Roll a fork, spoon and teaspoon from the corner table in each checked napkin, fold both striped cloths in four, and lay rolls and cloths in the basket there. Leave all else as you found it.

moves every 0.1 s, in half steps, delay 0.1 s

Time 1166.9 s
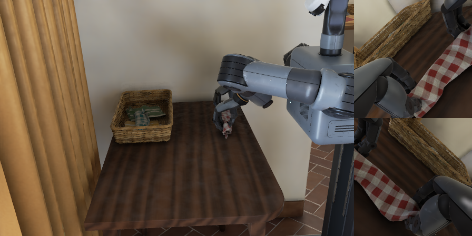C524 R548658626500600500400500492009t517534622i524557623m506561624r486563620e652640613 L544658584500600507594502465007t517466622i524444624m506441624r487445621e538577491

R498480498t501503500m500498500 L500480500t500497499m500502499r500502500
R498480498i500498500 L500480500t500497499i500503499m500503500r500503500
R498478500 L498480500
R498478500t501504499i500497500m500498499 L498480500e502484496
R498482498m500497499 L498482500t500498500i500502500
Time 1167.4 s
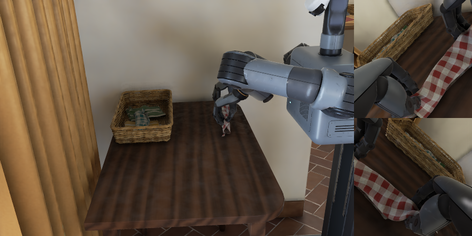C524 R548653626500600500400500492007t517535623i524557624m506560625r486563620e650639616 L543653584500600507594502465000t517463622i524447623m506445624r487449621e538574490

R500488500i500497499 L500488500m500501500r500501500
R500496500t500504499
Lt500497500i500503500m500502500r500501500
L500500500i500503499r500501500
Lt501496499i500504499r500502500
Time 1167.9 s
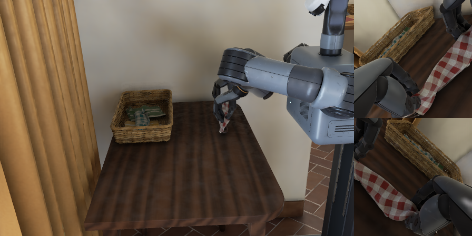C524 R547650626500600500400500492006t517535622i524556624m506559624r486563620e649638617 L543650584500600507594502465000t517462622i524447624m506446624r487450621e538572490

Lt501495499m500502500r500502500
hold
Li500505498m500502499
Lm500502499
Lt501494498
